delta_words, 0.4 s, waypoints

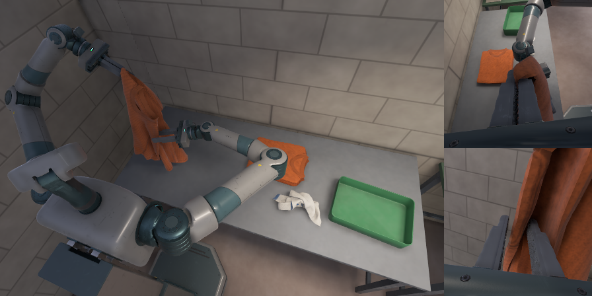R -400 847 687, -99 10 3, 3 0 100, 29. L -418 555 760, 77 61 -20, -25 -1 -97, 3. Base. Camera 1342, -8 81 58, 100 10 0

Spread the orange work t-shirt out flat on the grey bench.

R right 0 tipaway 0 close 25 L right 0 ccw 1 close 3 B500500500
